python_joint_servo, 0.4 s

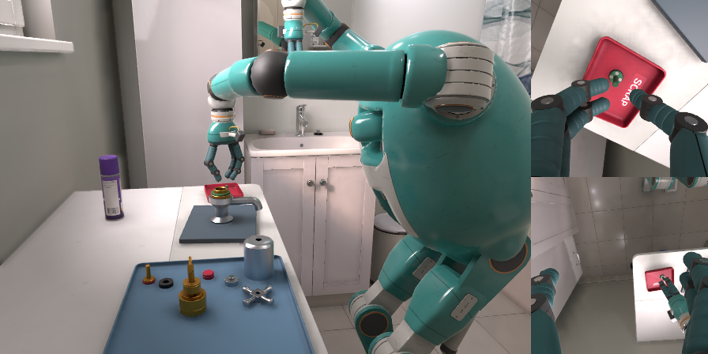R joints -59 105 124 124 -52 111 142, 275 -343 329, 0 0 -100, 0 100 0, 126, tips 0 -75 146, 12 74 147, -12 74 147. L joints 120 7 -85 57 -83 81 109, 486 -173 67, 0 0 -100, 83 56 0, 20, tips 0 19 146, 12 -19 146, -12 -18 146. Torso joints 400. Base. Camera 469 931 374, -8 -96 -28, -100 9 0
right.servo_j([-1.035, 1.830, 2.167, 2.171, -0.916, 1.940, 2.483])
right.gripper.move(0.126)
right.move_thumb(0.000, -0.075, 0.146)
right.move_index(0.012, 0.074, 0.147)
right.move_middle(-0.012, 0.074, 0.147)
left.servo_j([2.095, 0.119, -1.487, 0.990, -1.440, 1.418, 1.897])
left.gripper.move(0.020)
left.move_thumb(0.000, 0.019, 0.146)
left.move_index(0.012, -0.019, 0.146)
left.move_middle(-0.012, -0.018, 0.146)
torso.move(0.400)
base.move(0.000, 0.000, 0.000)

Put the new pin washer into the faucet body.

left.servo_j([2.113, 0.356, -1.459, 1.218, -1.412, 1.456, 1.937])
